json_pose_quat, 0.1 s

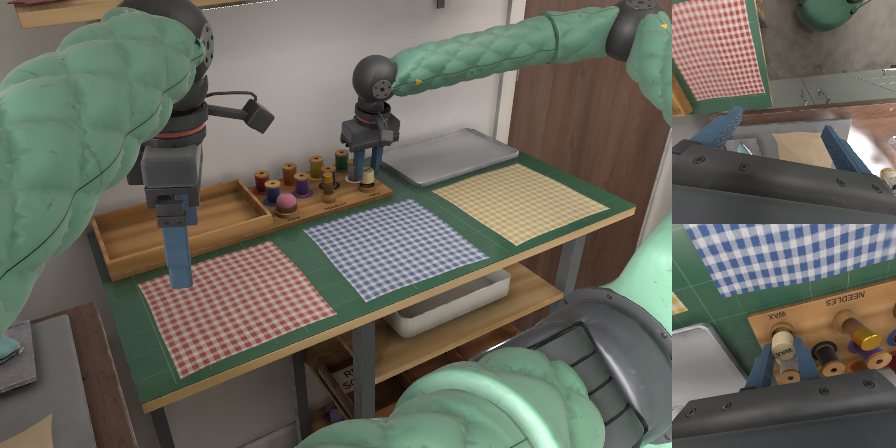R 765 1 53, 18 0 -98, 2 100 0, 28. L 378 470 253, 3 7 -100, -94 34 0, 110. Base. Camera -142 564 574, 75 -40 -52, -49 -87 -4
{"right": {"position": [0.765, 0.001, 0.053], "rotation": [0.089, 0.012, 0.996, 0.000], "gripper": 0.028}, "left": {"position": [0.378, 0.470, 0.253], "rotation": [0.032, -0.575, 0.817, 0.023], "gripper": 0.110}, "base": [0.000, 0.000, 0.000]}

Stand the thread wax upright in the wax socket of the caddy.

{"right": {"position": [0.765, 0.001, 0.047], "gripper": 0.025}, "left": {"position": [0.378, 0.469, 0.253]}}
